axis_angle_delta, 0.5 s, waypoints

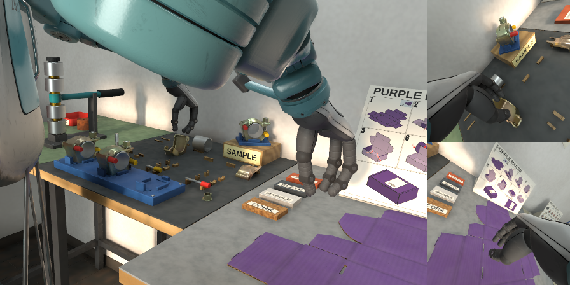R 520 -242 147, 0 0 -100, 100 0 0, 17, tips 15 31 124, 21 62 126, 4 63 125. L 534 402 90, -24 -13 -96, -92 -30 27, 28, tips 15 -25 125, 24 -68 125, 6 -67 125. Base. Camera 158 -627 335, 42 87 -25, 91 -42 6

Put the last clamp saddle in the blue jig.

right position: 0.0 0.0 0.0; gripper: 1.7; thumb: 0.0 0.0 0.0; index: 0.0 0.0 0.0; middle: 0.0 0.1 0.0
left position: 2.7 4.8 -1.4; rotation: 0.05 0.17 0.98 19.2; gripper: 2.6; thumb: 0.0 -0.2 -0.1; index: 0.0 0.1 0.0; middle: 0.0 0.0 0.0
base: 0.0 0.0 0.0
